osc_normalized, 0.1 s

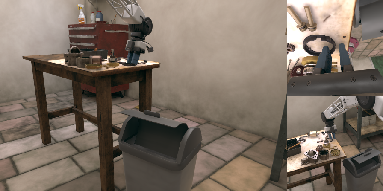R 1077 133 723, -34 -1 -94, 3 -100 0, 20. Camera 305 -675 862, 70 66 -28, 69 -73 1

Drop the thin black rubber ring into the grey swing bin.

[0.000, 0.000, 0.000, 0.000, 0.000, 0.000, 0.57]
